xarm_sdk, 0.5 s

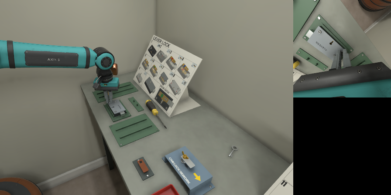R 696 -287 43, 0 1 -100, -52 86 1, 7. Camera 189 -865 574, 68 47 -57, 56 -83 -2
arm.set_servo_cartesian([696.5, -287.3, 43.4, 179.6, 0.3, -148.9])
arm.set_gripper_position(56)

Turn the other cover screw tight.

arm.set_servo_cartesian([696.0, -287.8, 42.9, 179.7, 0.1, -222.1])
arm.set_gripper_position(0)
